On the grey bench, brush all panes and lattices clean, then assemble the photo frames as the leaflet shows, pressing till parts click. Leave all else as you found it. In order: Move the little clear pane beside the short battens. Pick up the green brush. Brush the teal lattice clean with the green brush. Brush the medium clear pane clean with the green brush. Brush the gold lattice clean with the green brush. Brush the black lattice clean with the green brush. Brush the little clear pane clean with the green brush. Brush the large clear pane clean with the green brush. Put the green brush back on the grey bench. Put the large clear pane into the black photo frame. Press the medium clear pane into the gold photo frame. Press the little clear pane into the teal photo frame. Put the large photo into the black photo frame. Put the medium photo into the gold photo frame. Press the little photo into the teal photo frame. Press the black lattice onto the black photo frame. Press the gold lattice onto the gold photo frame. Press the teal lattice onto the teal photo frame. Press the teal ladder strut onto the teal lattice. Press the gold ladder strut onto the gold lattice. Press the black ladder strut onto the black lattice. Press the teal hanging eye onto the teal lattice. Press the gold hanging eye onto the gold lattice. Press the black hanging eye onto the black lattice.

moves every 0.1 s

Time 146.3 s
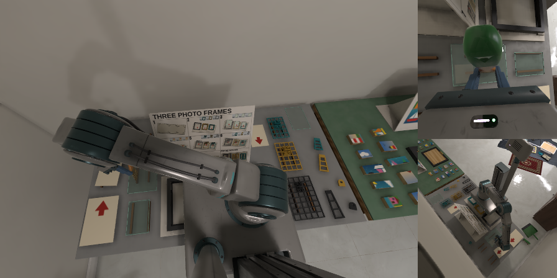C561 R413679313550585484513474404035e444573294 E494562

R497501532
R500501509
R503501485
R504501464
R505501456
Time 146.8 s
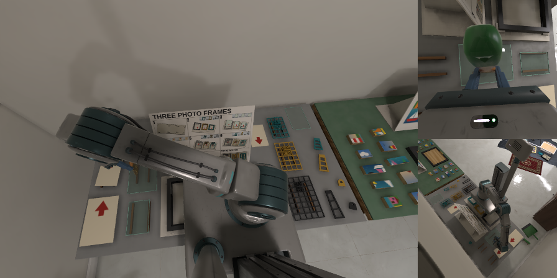C561 R413679313550585484513475404035e444573294 E494562

R505501459
R504500467
R503497480
R504491497
R519480531500500495500
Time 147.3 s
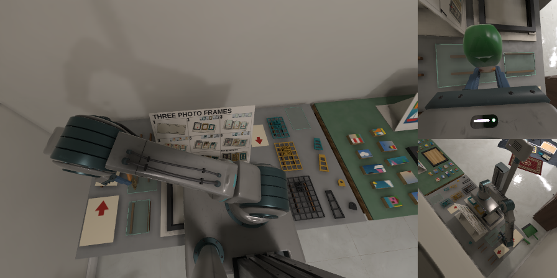C561 R415678300550585484513475404035e446568287 E494562

R533474558501500490500
R527481548500500491500
R511492519
R501498500
hold
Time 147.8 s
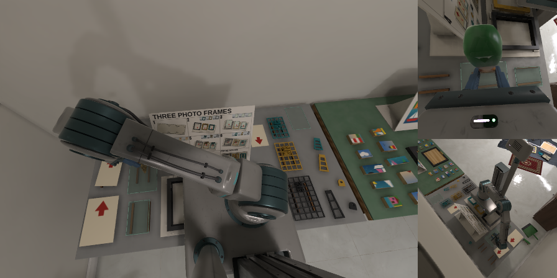C561 R424671316558580485511474404035e448566294 E494562

hold
hold
hold
R506476501494500506500
R512451503488499512500
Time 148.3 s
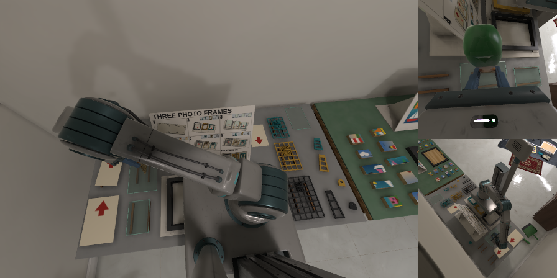C561 R425668316557581483512471405035e450562294 E494562

R518437505485499516500
R520438505484499518500
R519440506484499520500
R522441508485499522500
R526444511487500525500
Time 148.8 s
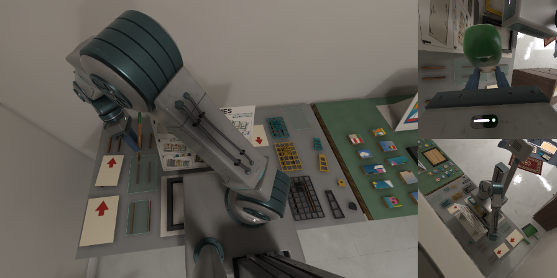C561 R434637319528588461527454416035e477534301 E494562

R529447514489501528500
R532453519491503530500
R536459525493505531500
R539469533496507531500
R540478539499510530500
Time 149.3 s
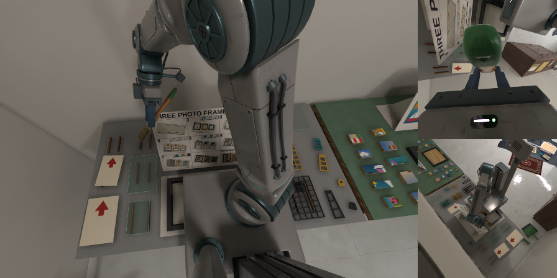C561 R449615329483584449544460420035e508519300 E494562

R540490543501512527500
R541499546503514523500
R540508548504514520500
R539514549504514518500
R538520548505514515500
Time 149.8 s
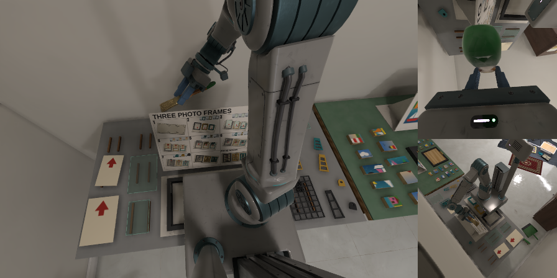C561 R471614354435567463536483408034e518520308 E494562

R538524547505514513500
R537526545505513511500
R534529543505511510500
R530532538506510508500
R525536531505508506500
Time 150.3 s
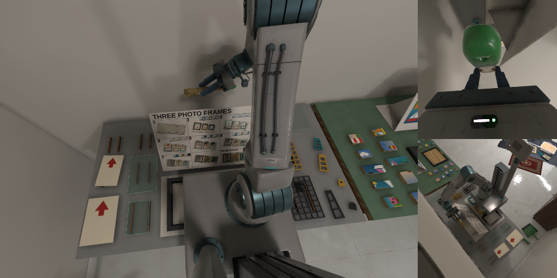C561 R489628377417554484517497402034e523531330 E494562

R515541518503505503500
R505547507e499529533
R499551501e496531531
R499552500e498533530
R500551501e500535529
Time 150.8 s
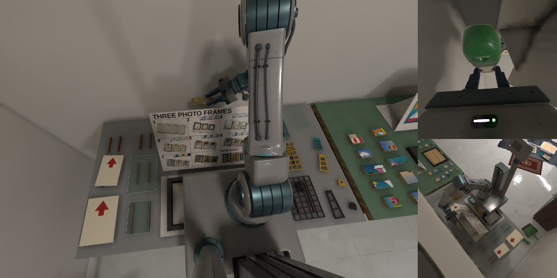C561 R493649382415552489513500401034e525546347 E494562

R501550501
R500548500
R500545501
R500541501
R500538502
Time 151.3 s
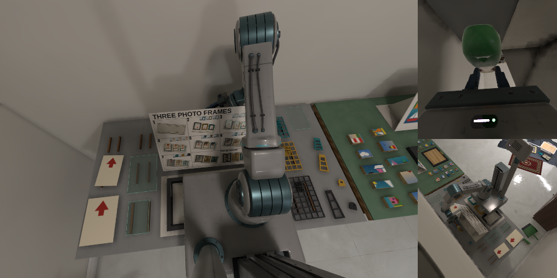C561 R493676383415552489513500401034e526565360 E494562

R500536501e499531514
R500535501
R500532501
R500528500
R500521500
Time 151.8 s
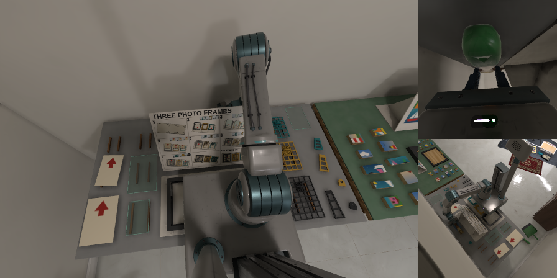C561 R493693384415552489513500401034e526580366 E494562

R500514500
R500507500
R500503500500500500518
hold
hold
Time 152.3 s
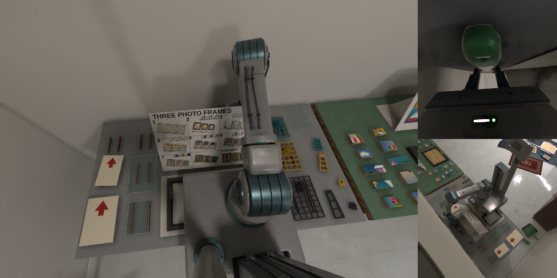C561 R493697384415551489512500401034e527583367 E494562

hold
hold
hold
R500499498
R500489498
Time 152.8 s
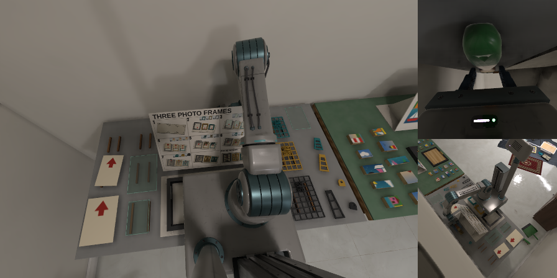C561 R493697384415552489512500401052e527583367 E494562

R500477499
R500470500
R500471500
R500482500e495484494
R500493500
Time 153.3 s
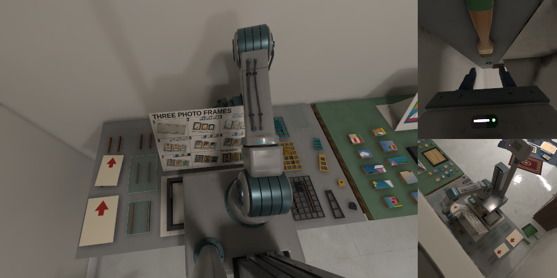C561 R493685384415552490512500401052e526572363 E494562

hold
hold
hold
hold
R500483499
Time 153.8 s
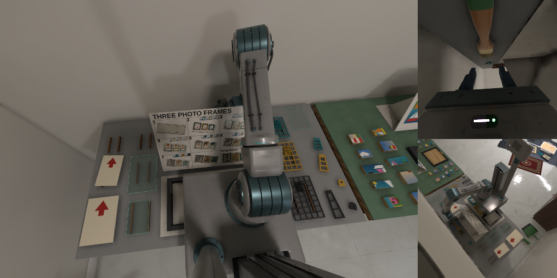C561 R493685384415552489512500401052e526573363 E494562

R500466498
R500454497
R500452497
R500449498
R500446499e496460471
